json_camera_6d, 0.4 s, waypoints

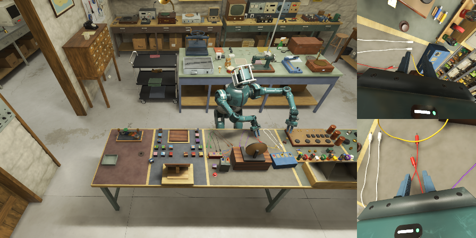R 889 187 2119, 31 94 13, -88 34 -32, 31. L 1166 131 1991, -6 94 33, 22 34 -92, 31. Base. Camera 2500, -2 -71 -71
{"right": {"position": [0.889, 0.187, 2.119], "rotation": [0.345, 0.017, -0.939, -0.885, 0.339, -0.319], "gripper": 0.031}, "left": {"position": [1.166, 0.131, 1.991], "rotation": [0.974, -0.019, 0.228, 0.221, 0.337, -0.915], "gripper": 0.031}, "base": [0.000, 0.000, 0.000]}

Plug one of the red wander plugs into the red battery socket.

{"right": {"position": [0.882, 0.195, 2.137], "rotation": [0.402, -0.007, -0.915, -0.841, 0.391, -0.373], "gripper": 0.025}, "left": {"position": [1.166, 0.131, 1.991], "rotation": [0.974, -0.019, 0.228, 0.221, 0.337, -0.915], "gripper": 0.031}, "base": [0.000, 0.000, 0.000]}
